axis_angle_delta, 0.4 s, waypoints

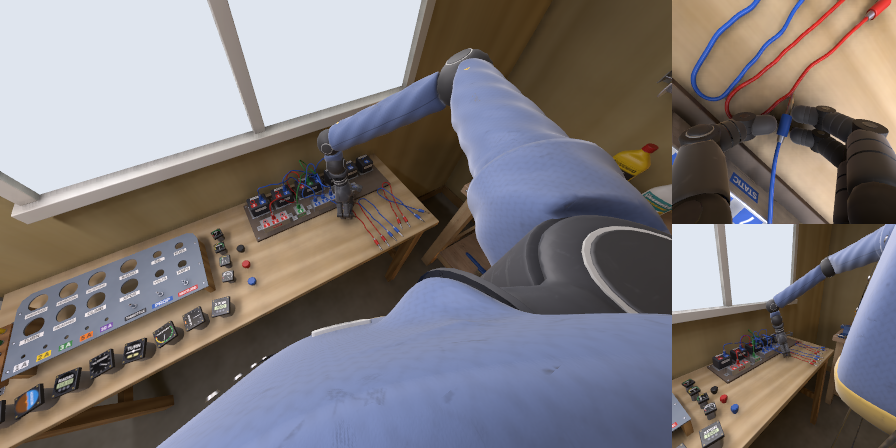R 665 -340 11, -27 -15 -95, -75 65 11, 16, tips 0 -20 158, 15 18 160, -15 19 161. Base. Head -24 57. Camera 123 -35 865, 50 -22 -84, -40 -92 0

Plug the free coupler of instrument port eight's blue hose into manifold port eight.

position: 0.3 -0.1 0.6; rotation: 0.58 -0.81 0.07 6.2; gripper: 1.6; thumb: 0.0 0.0 0.0; index: 0.0 0.0 0.0; middle: 0.0 0.0 0.0
base: 0.0 0.0 0.0
head: 0.1 0.0
